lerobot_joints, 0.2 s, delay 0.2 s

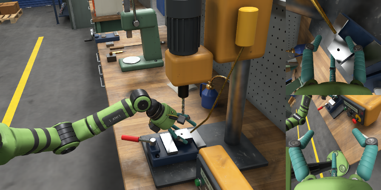R joints 42 46 -25 118 -80 70 -27, 455 -72 256, 17 87 -46, 98 -20 0, 102. L joints 36 42 -9 76 -135 66 -34, 656 444 96, 70 -1 -71, -37 -86 -35, 70. Torso joints 773. Camera 371 -347 724, 15 86 -48, 98 -20 -6
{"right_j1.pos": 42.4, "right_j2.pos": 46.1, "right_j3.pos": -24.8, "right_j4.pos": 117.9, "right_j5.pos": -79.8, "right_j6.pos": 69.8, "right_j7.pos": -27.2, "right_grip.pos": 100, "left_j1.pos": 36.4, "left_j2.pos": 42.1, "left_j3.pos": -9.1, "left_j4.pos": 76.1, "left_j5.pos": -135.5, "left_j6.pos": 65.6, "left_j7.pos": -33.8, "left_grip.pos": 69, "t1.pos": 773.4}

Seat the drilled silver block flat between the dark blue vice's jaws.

{"right_j1.pos": 42.2, "right_j2.pos": 46.2, "right_j3.pos": -24.7, "right_j4.pos": 118.0, "right_j5.pos": -79.7, "right_j6.pos": 69.8, "right_j7.pos": -27.3, "right_grip.pos": 100, "left_j1.pos": 36.3, "left_j2.pos": 41.7, "left_j3.pos": -9.7, "left_j4.pos": 76.6, "left_j5.pos": -136.2, "left_j6.pos": 66.0, "left_j7.pos": -32.8, "left_grip.pos": 54, "t1.pos": 773.6}
